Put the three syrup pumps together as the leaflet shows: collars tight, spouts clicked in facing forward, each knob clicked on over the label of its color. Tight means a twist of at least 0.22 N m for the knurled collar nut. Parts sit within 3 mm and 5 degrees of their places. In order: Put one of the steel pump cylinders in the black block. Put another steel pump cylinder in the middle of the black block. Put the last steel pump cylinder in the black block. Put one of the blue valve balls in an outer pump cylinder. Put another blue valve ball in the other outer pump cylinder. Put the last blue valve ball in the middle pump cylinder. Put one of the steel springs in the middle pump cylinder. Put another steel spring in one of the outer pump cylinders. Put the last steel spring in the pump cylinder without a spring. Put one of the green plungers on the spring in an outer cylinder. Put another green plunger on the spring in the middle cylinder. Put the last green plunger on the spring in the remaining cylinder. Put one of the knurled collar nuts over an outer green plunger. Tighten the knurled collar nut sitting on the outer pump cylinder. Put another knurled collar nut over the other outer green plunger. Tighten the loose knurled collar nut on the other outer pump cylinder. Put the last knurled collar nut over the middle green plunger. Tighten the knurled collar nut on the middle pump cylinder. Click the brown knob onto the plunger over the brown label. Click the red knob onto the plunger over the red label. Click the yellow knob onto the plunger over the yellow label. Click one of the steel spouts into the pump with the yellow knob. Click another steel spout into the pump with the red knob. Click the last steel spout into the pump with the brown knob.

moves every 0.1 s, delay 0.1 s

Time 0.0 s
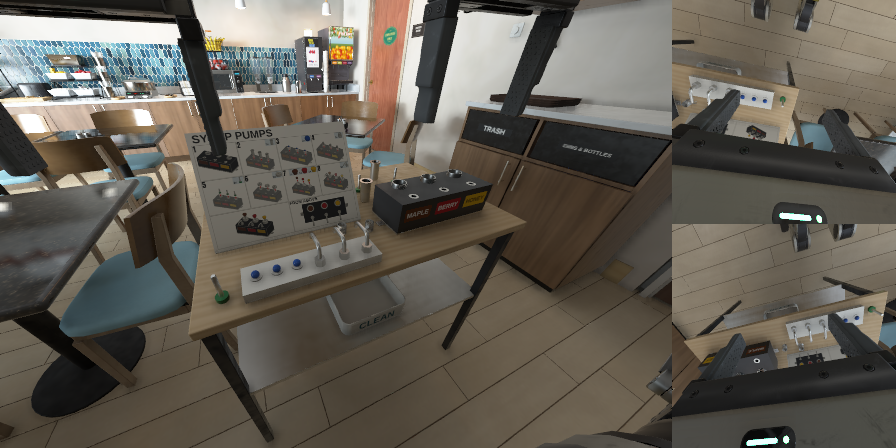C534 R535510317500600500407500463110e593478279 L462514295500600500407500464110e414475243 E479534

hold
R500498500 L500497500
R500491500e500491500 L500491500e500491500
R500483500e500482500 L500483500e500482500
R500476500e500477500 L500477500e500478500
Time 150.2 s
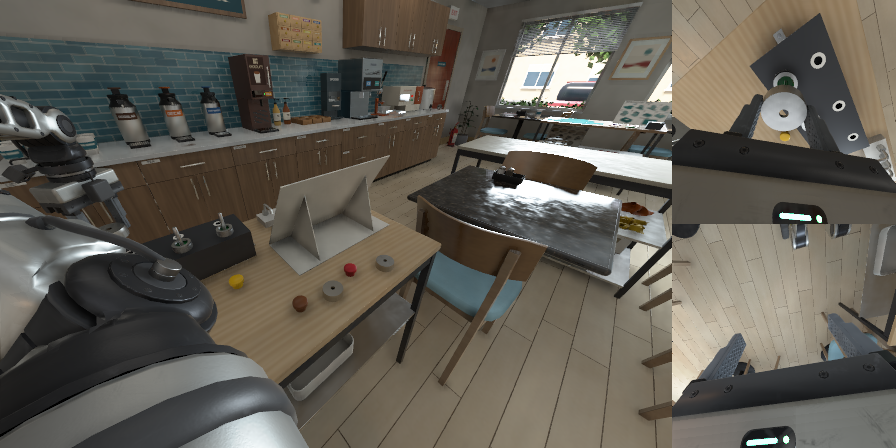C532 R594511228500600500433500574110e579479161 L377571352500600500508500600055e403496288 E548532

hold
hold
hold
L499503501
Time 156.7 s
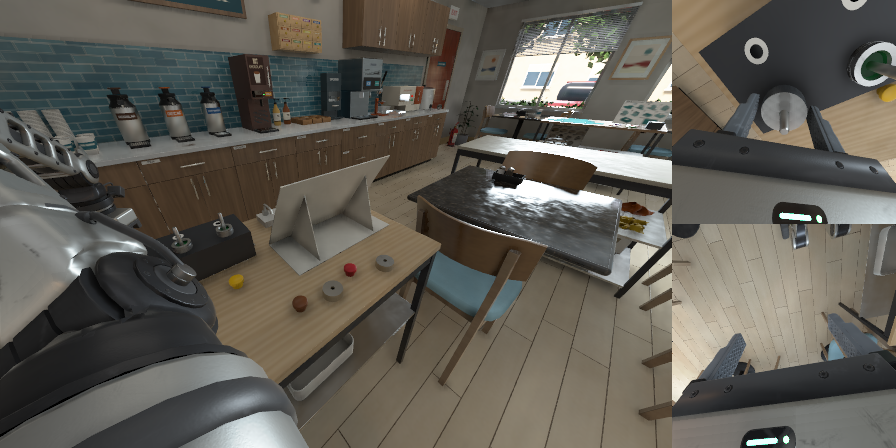C532 R594511228500600500433500574110e579479161 L377590352500600500600500503064e407496300 E548532

hold
L500500500500500500481
hold
hold
hold
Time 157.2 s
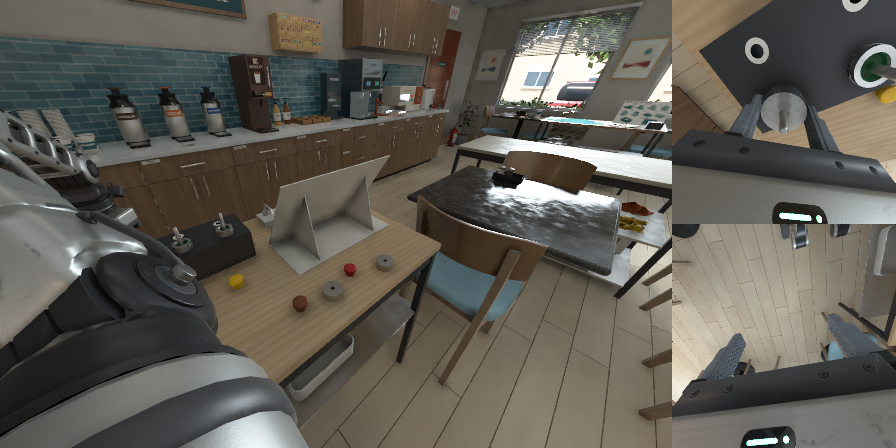C532 R594511228500600500433500574110e579479161 L377590353500600500600500503055e407496300 E548532

L500500500500512500500
L500500500500534500500
L500500500500549500500
L500500500500554500500
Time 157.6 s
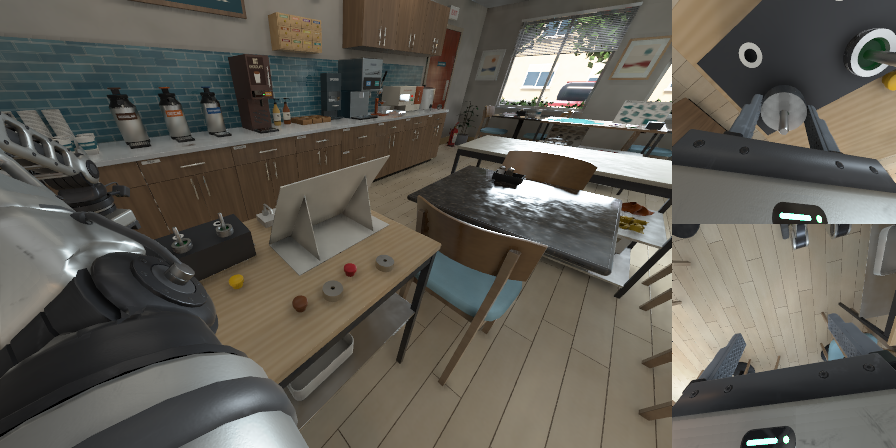C532 R594511228500600500433500574110e579479161 L377590353500600500598500481055e406497298 E548532

L500500500500554500500
L499500500500554500500
L499500500500554500500
L499500500500554500500
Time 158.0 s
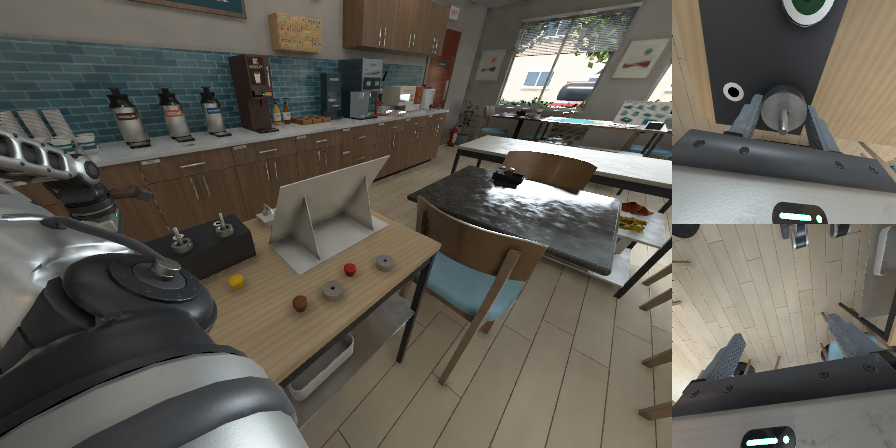C532 R594511228500600500433500574110e579479161 L377590353500600500555500416055e401502293 E548532

L499500500500554500500
L499500500500554500500
L499500500499554500500
L499500500500554500500
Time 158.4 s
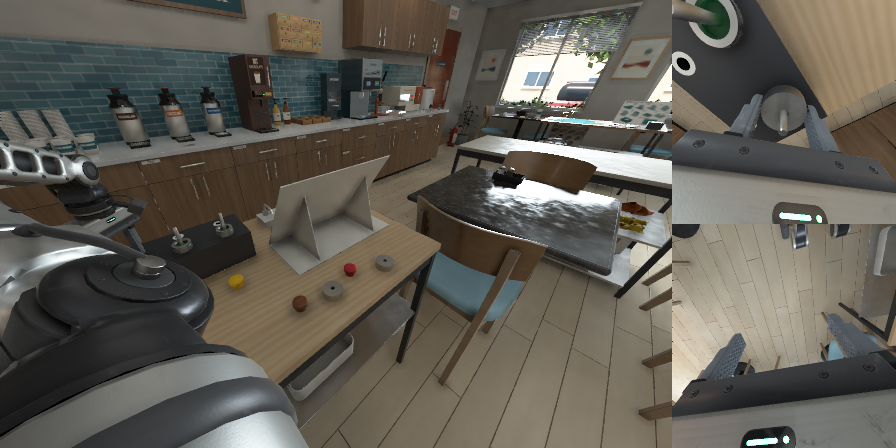C532 R594511228500600500433500574110e579479161 L377590352500600500487500401055e398507289 E548532

L499501500500555500500
L499501500500555500500
L499501500500554500500e497507498
L499501500500554500500
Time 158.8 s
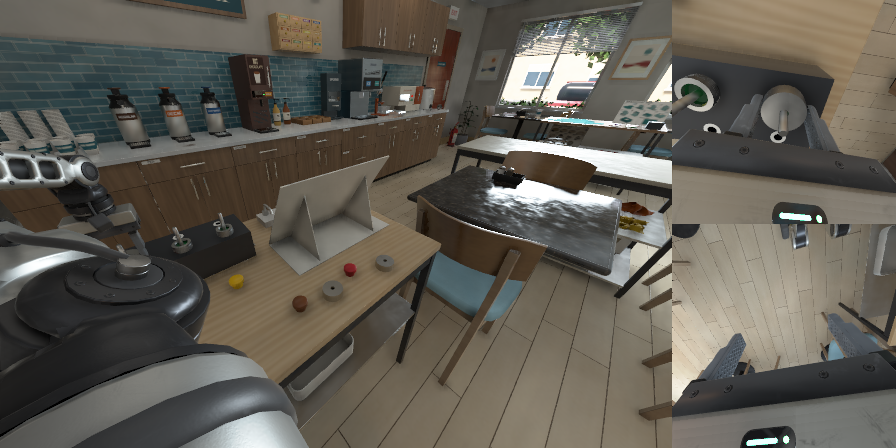C532 R594511228500600500433500574110e579479161 L377590352500600500414500449055e395512286 E548532

L500501500500554500500
L500501500500554500500
L500501500500555500500
L500501500500555500500
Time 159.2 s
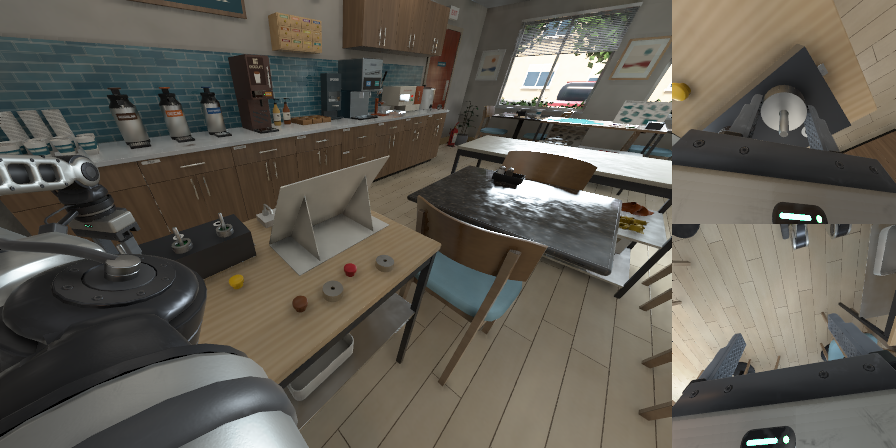C532 R594511228500600500433500574110e579479161 L377590352500600500404500526055e394516285 E548532

L500501500500554500500
L500501500500554500500
L500501500500554500500
L500501500500554500500
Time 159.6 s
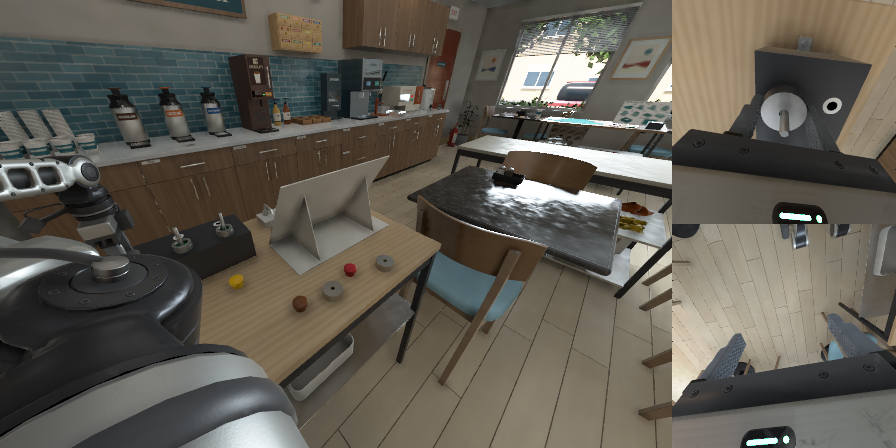C532 R594511228500600500433500574110e579479161 L377590352500600500452500588055e393520284 E548532

L500501500500555500500
L500501500500555500500
L500501500500554500500
L500501500500554499500
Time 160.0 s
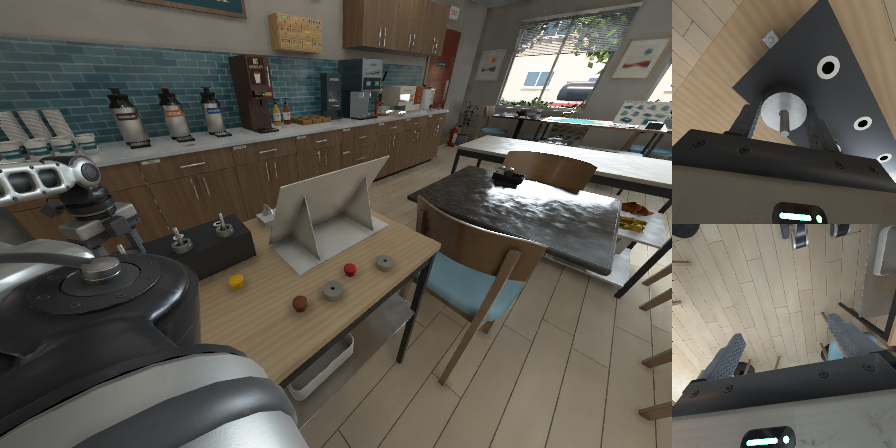C532 R594511228500600500433500574110e579479161 L377591353500600500521500598055e392523283 E548532

L500501500500543500500
L500501499500521500500
hold
hold
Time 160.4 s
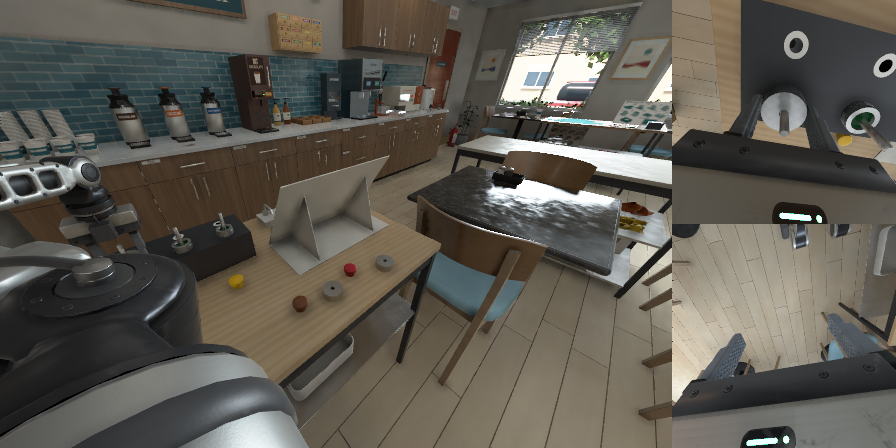C532 R594511228500600500433500574110e579479161 L377591353500600500578500562055e392525283 E548532

L500501499500500500510
L500501499500500500509
hold
hold
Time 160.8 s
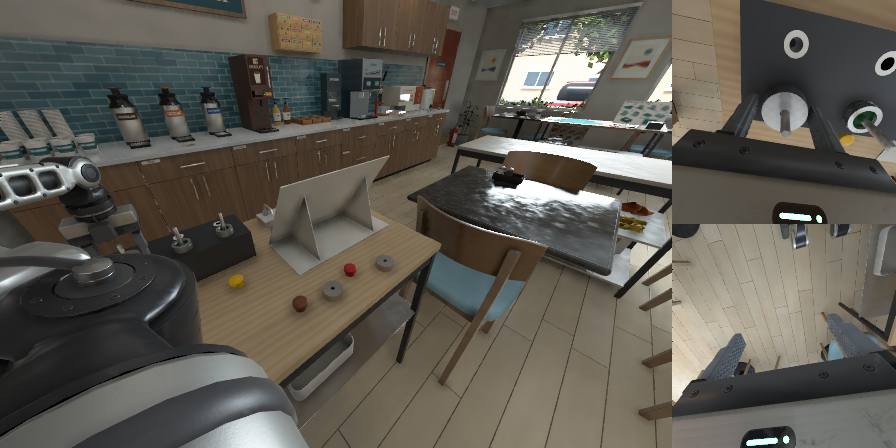C532 R594511228500600500433500574110e579479161 L377591352500600500579500562065e392525282 E548532

L500499501500496500500
L500499501500477500500
L501500500500456500500
L500500500500445500500
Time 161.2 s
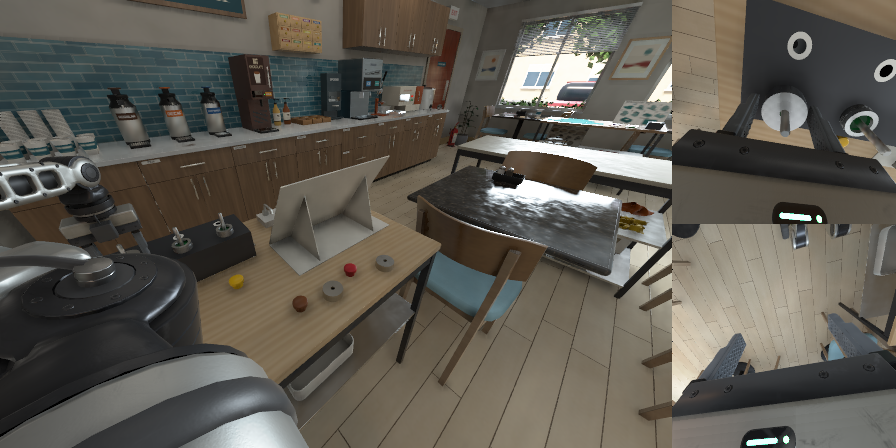C532 R594511228500600500433500574110e579479161 L377591353500600500569500572064e392524283 E548532

L500500500500444500500
L500500500500444500500
L500500500500444500500
L500500500500443500500
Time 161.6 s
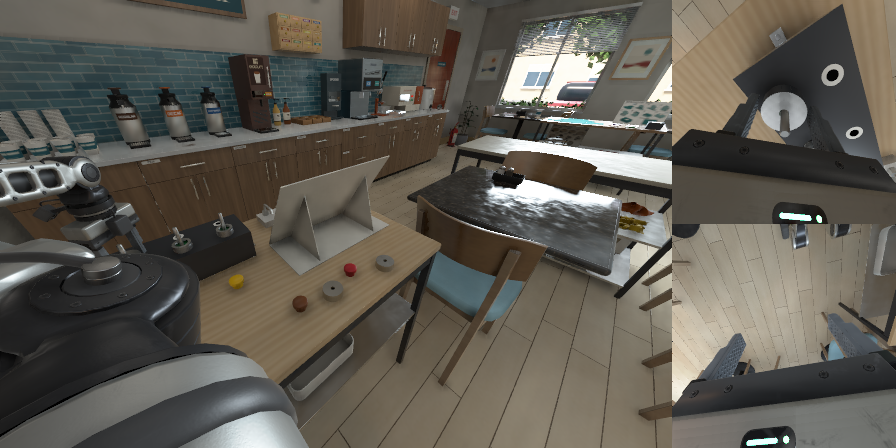C532 R594511228500600500433500574110e579479161 L377591353500600500505500600064e392522283 E548532

L500500500500443500500
L500500500500444500500
L500500500500444500500e503489504
L500500500500444500500
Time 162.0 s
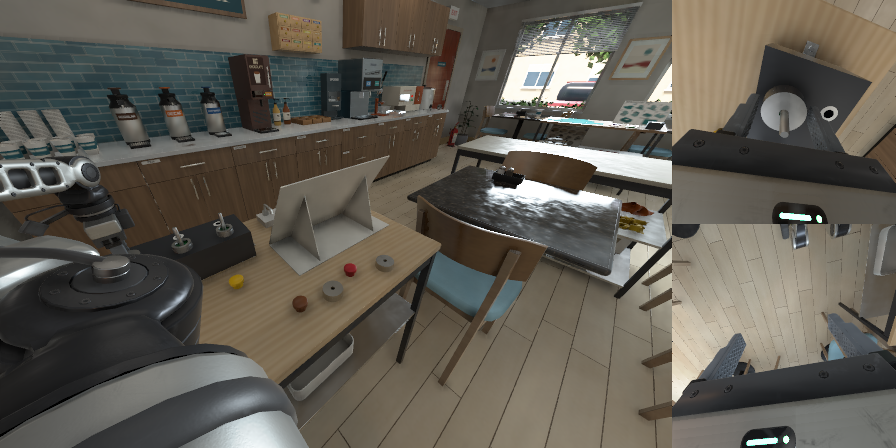C532 R594511228500600500433500574110e579479161 L377591353500600500422500563064e393519284 E548532

L500500500500444500500
L500500500500444500500
L500500500500443500500
L500500500500443500500
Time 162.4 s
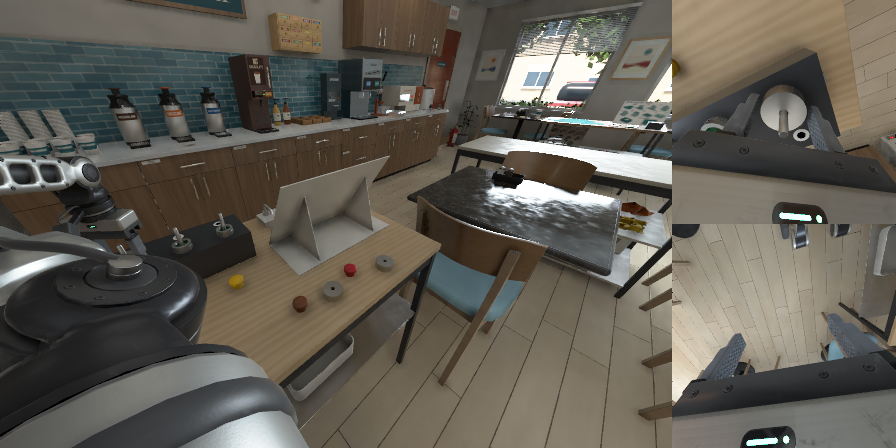C532 R594511228500600500433500574110e579479161 L377591352500600500401500485064e395514286 E548532

L500500500500444500500
L500500500500444500500
L500500500500444500500
L500500500500444500500e508486508
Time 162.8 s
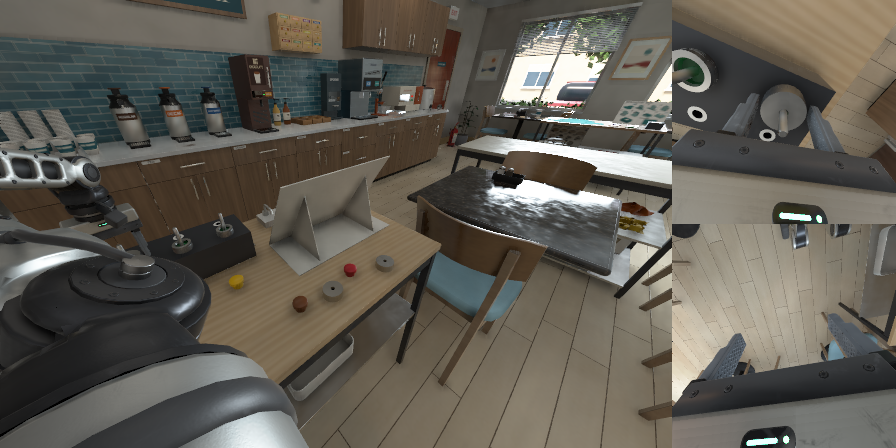C532 R594511228500600500433500574110e579479161 L377591352500600500446500416064e396510288 E548532

L500500500500444500500
L500500500500443500500
L500500500500443500500
L500500500500444500500
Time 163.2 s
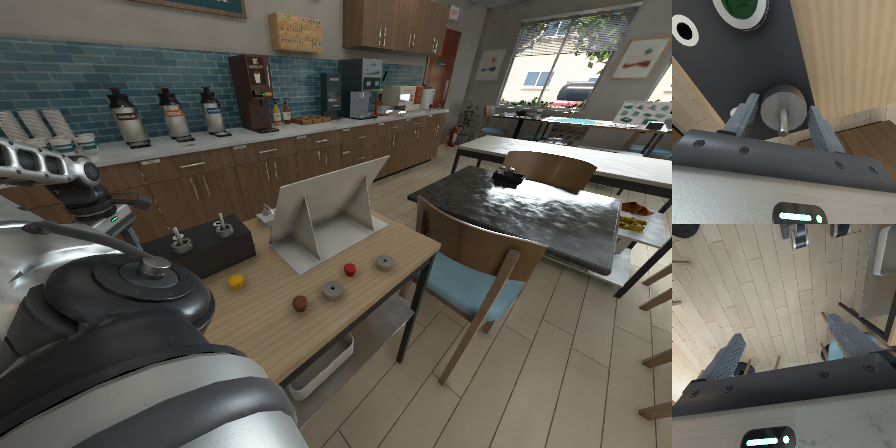C532 R594511228500600500433500574110e579479161 L377591352500600500515500401064e399505291 E548532

L500499500500444500500
L500499500500444500500
L500500500500448501500
L500500500500467501500
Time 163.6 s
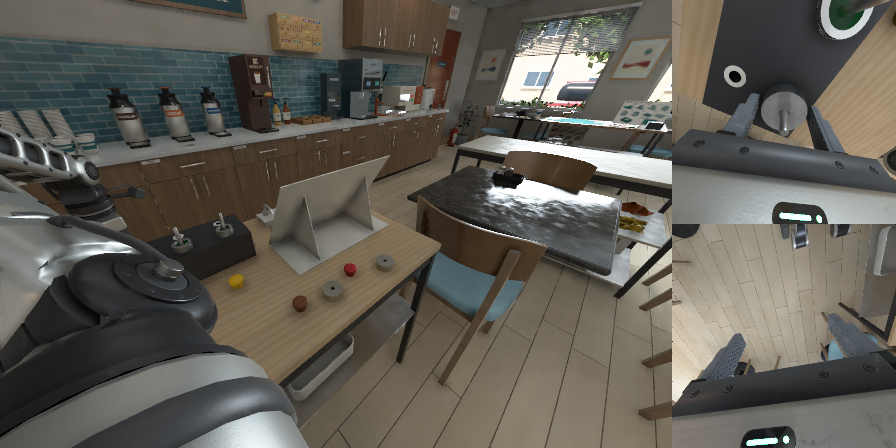C532 R594511228500600500433500574110e579479161 L377591352501600500584499446064e403500295 E548532

L500500500500488500500
hold
hold
L500500500500500500480
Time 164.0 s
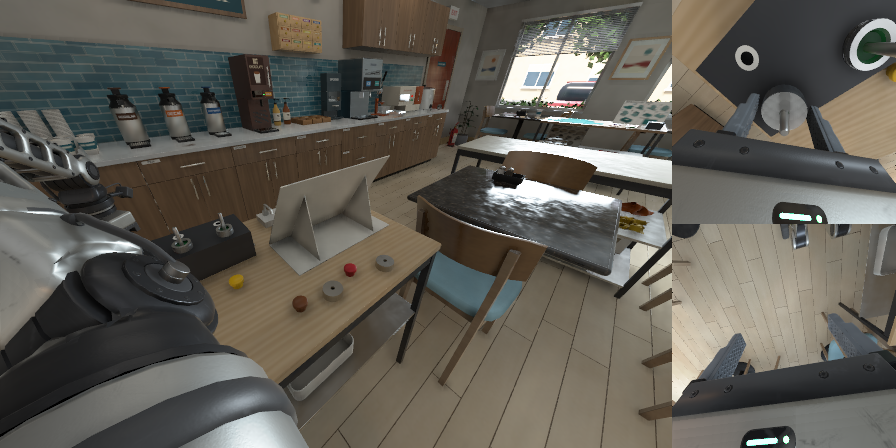C532 R594511228500600500433500574110e579479161 L377591352500600500598500482064e405499297 E548532

hold
hold
hold
L500500500500504500500
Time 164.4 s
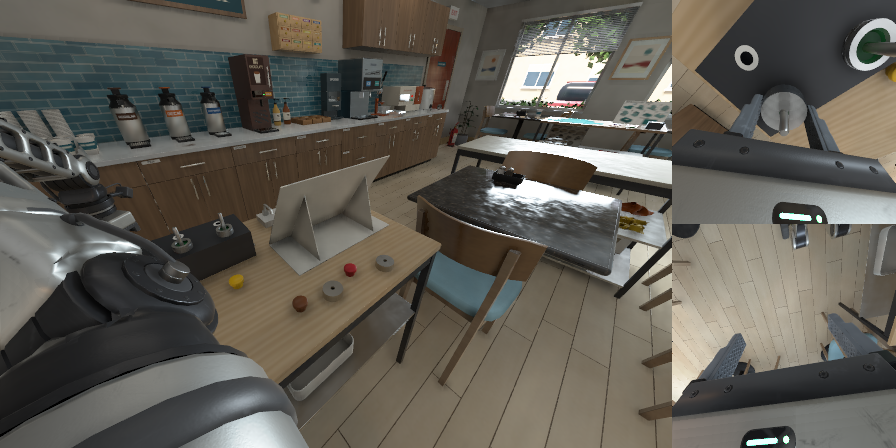C532 R594511228500600500433500574110e579479161 L377591352500600500598500483055e405499297 E548532

L500500500500524500500
L500501500500545500500
L500501500500554500500
L500501500500556500500
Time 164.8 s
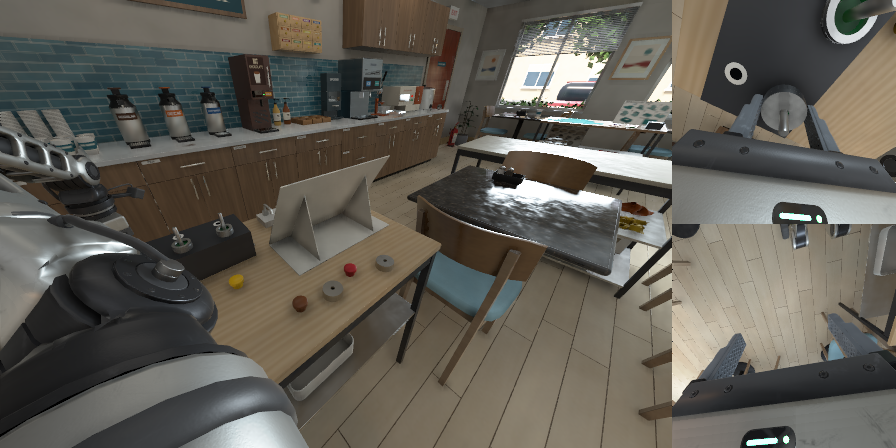C532 R594511228500600500433500574110e579479161 L377591352500600500582500442055e403501295 E548532

L500501500500556500500e493509492
L500501500500556500500
L500501500500556500500
L500501500500556499500
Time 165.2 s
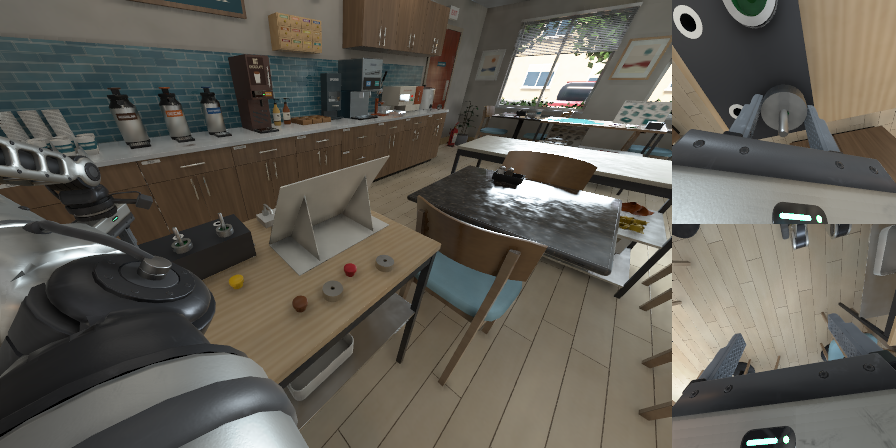C532 R594511228500600500433500574110e579479161 L377591352500600500512500401055e399505291 E548532

L500501500500557499500
L500501500500557500500
L500501500500556500500
L500501500500556500500
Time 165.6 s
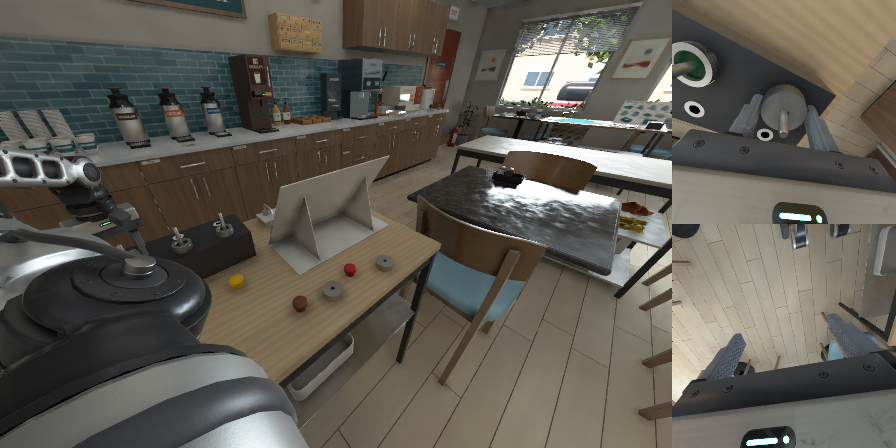C532 R594511228500600500433500574110e579479161 L377591353500600500434500425055e396510288 E548532

L500501500500556499500
L500501500500556499500
L500501500500556500500
L500501500500557499500
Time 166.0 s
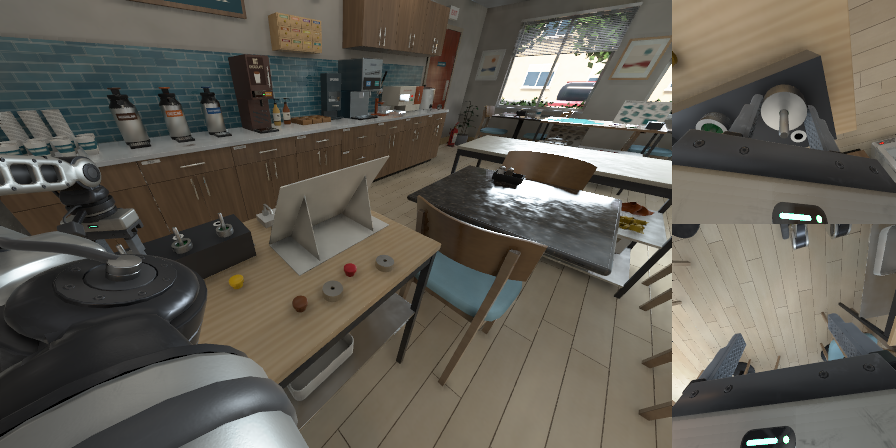C532 R594511228500600500433500574110e579479161 L377591353500600500400500498055e394515286 E548532

L500501500500557499500
L500501500500556499500
L500501500500556499500
L500501500500556500500
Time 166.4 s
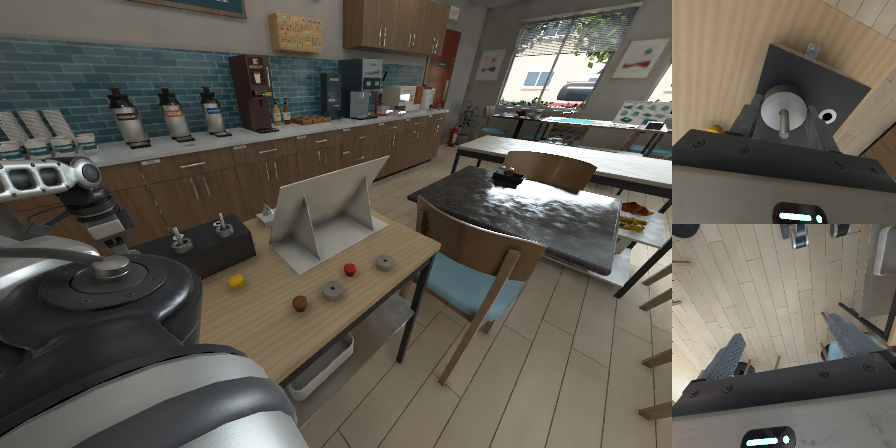C532 R594511228500600500433500574110e579479161 L377591353500600500431500573055e393519284 E548532

L500501500500556500500
L500501500500557500500
L500501500500557500500
L500501500500556500500
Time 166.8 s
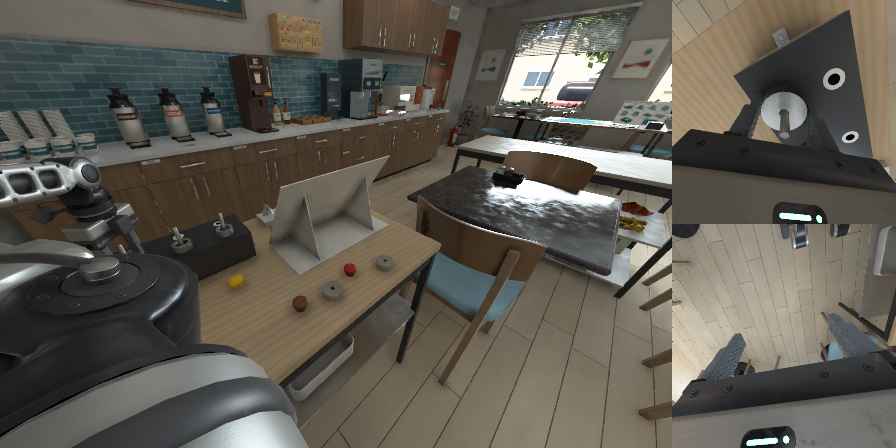C532 R594511228500600500433500574110e579479161 L377591353500600500508500600055e392522283 E548532

L500501500500556500500
L500501500500553500500
L500501500500534500500
hold
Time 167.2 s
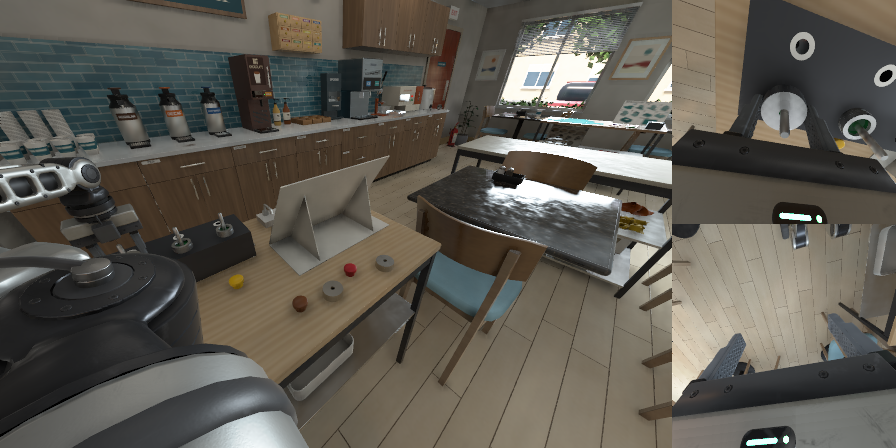C532 R594511228500600500433500574110e579479161 L377591353500600500576500566055e392525283 E548532

hold
hold
L500501500499500500510
L500501500499500500509
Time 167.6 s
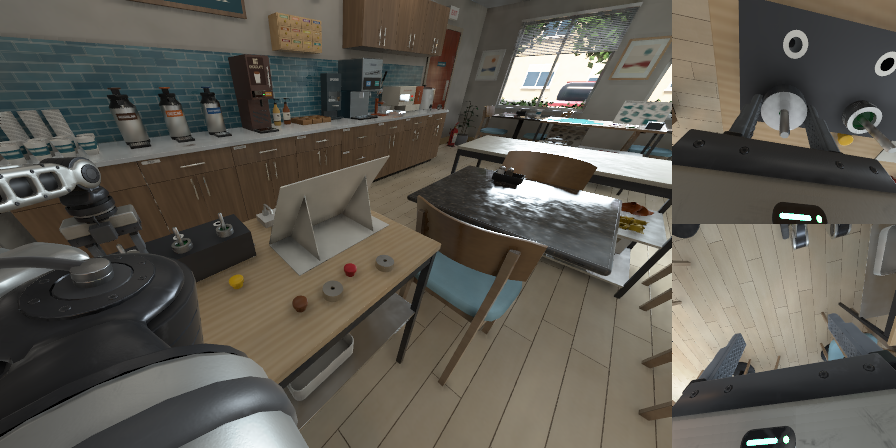C532 R594511228500600500433500574110e579479161 L377591353500600500578500562056e392525282 E548532

L500500500500500500500
hold
L500500500500487500500
L500500500500465500500
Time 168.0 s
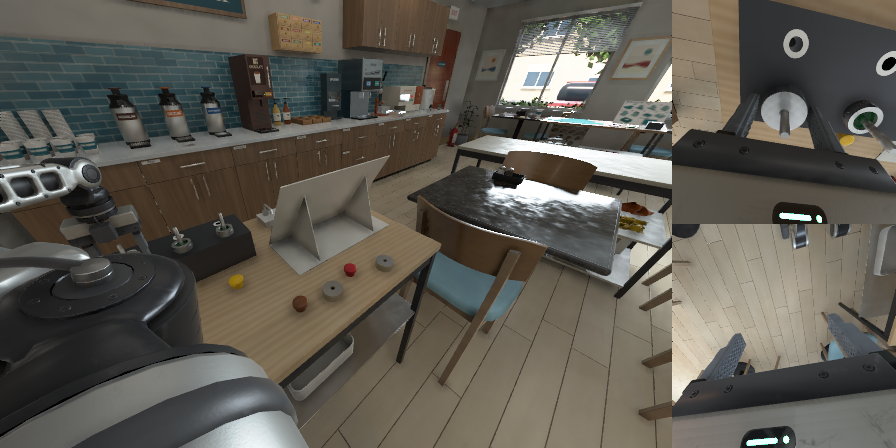C532 R594511228500600500433500574110e579479161 L377591352500600500577500564064e392525283 E548532

L500500500500450500500
L500500500500444500500
L500500500500443501500
L500500500500444501500
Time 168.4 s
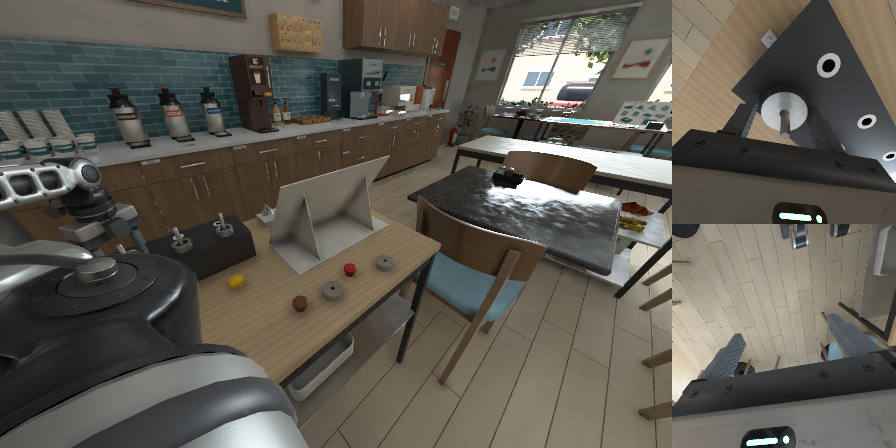C532 R594511228500600500433500574110e579479161 L377591352500600500515500599064e392524283 E548532

L500500500500444500500e502491503
L499500500500444500500
L500500500500444500500
L500500500500443500500
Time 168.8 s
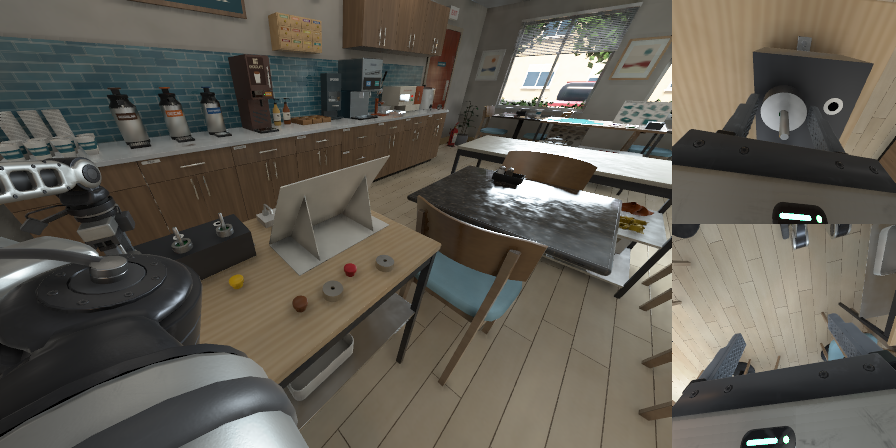C532 R594511228500600500433500574110e579479161 L377591352500600500437500578064e393520284 E548532

L500500500500443500500
L500500500500444500500
L500500500500444500500
L501500500500444500500
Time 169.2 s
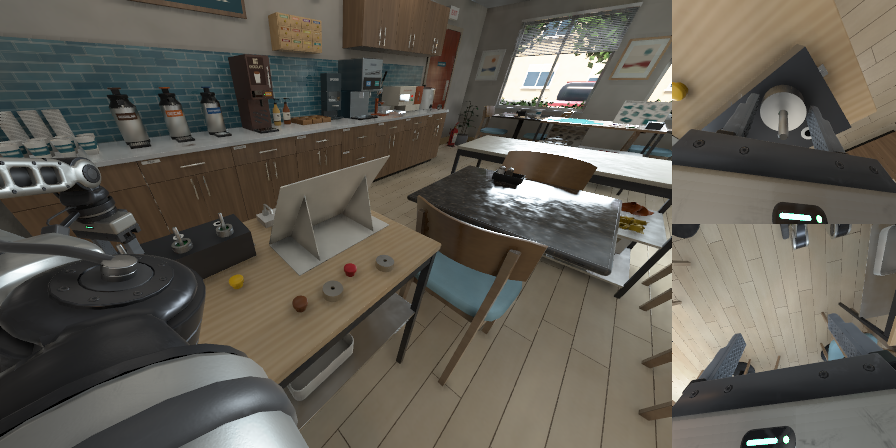C532 R594511228500600500433500574110e579479161 L377591352500600500400500505064e394517285 E548532

L500500501500444500500
L500500500500444500500
L500500500500443500500e506487506
L500500500500443500500
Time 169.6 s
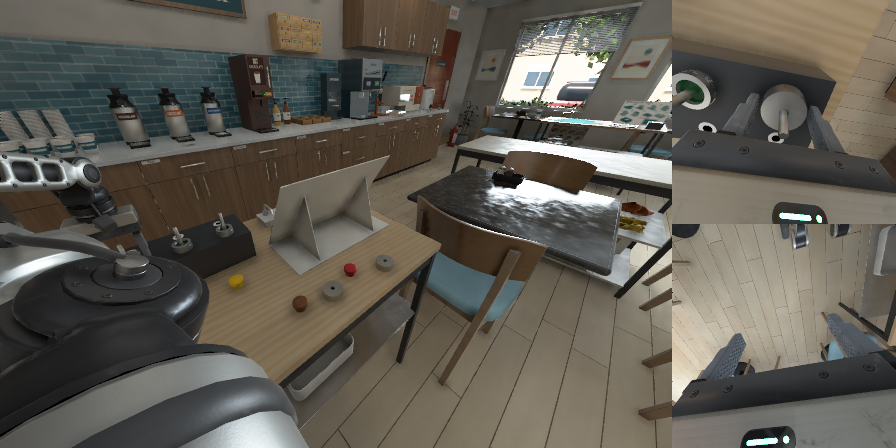C532 R594511228500600500433500574110e579479161 L377591352500600500429500429064e395513287 E548532

L500500500500444500500
L500500500500444500500
L500500500500444500500
L500500500500444501500
